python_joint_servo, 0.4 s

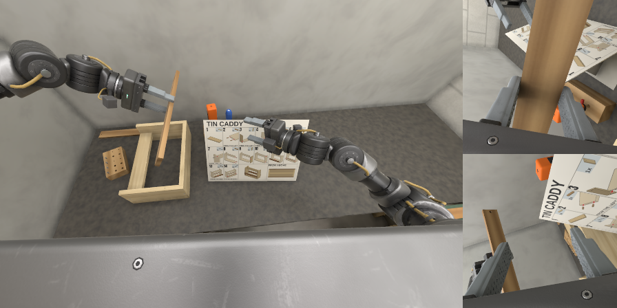R joints 24 39 -40 129 -29 -30 -32, 495 -78 313, 59 75 -29, -18 -23 -96, 70. L joints 86 55 -87 102 -41 34 153, 537 183 394, 2 -86 -52, -2 52 -86, 44. Torso joints 863. Base. Camera 120 -3 764, 53 -2 -85, -3 -100 0
right.servo_j([0.420, 0.687, -0.692, 2.243, -0.510, -0.517, -0.567])
right.gripper.move(0.070)
left.servo_j([1.501, 0.962, -1.520, 1.774, -0.708, 0.587, 2.674])
left.gripper.move(0.044)
torso.move(0.863)
base.move(0.000, 0.000, 0.000)

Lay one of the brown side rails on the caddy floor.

right.servo_j([0.171, 0.395, -0.728, 2.310, -0.252, -0.596, -1.049])
left.servo_j([1.175, 0.889, -1.370, 1.849, -0.333, 0.548, 2.721])
left.gripper.move(0.034)
